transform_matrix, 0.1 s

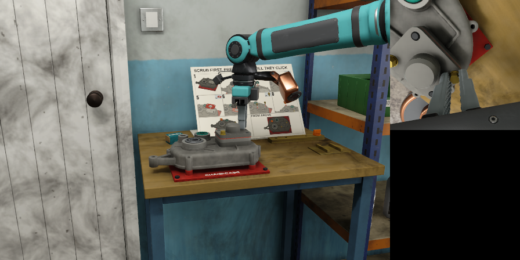R 696 124 113, 0 0 -100, 60 -80 0, 13. Camera -39 819 360, 79 -56 -25, -58 -81 -2
matrix: 0.800 0.599 0.004 0.696 0.599 -0.800 0.002 0.124 0.004 0.000 -1.000 0.113; gripper: 0.013

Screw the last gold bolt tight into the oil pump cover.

matrix: 0.800 0.600 0.004 0.697 0.600 -0.800 0.002 0.124 0.005 0.000 -1.000 0.113; gripper: 0.028
